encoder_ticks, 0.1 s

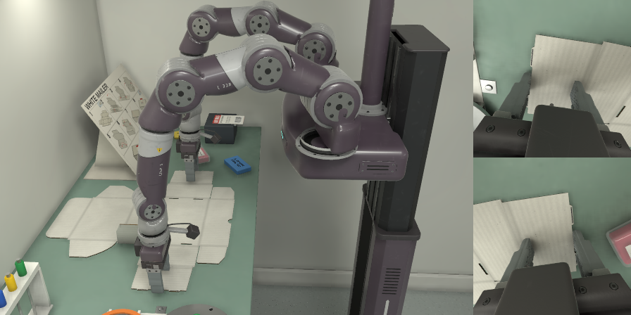R joints 8 67 14 91 23 8 -31, 436 -231 864, 0 6 -100, 0 -100 -6, 61. L joints 12 60 29 79 14 12 -26, 436 257 864, 0 -5 -100, 0 -100 5, 61. Torso joints 878. Base. Camera 178 1079 1650, 7 -87 -48, -100 -7 -2
2144,2814,2211,3083,2311,2142,1695,61,2184,2736,2379,2950,2212,2186,1752,61,878,0,0,2048

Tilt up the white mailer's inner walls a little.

2143,2782,2221,3096,2333,2154,1675,60,2183,2703,2390,2965,2245,2196,1722,60,878,0,0,2048
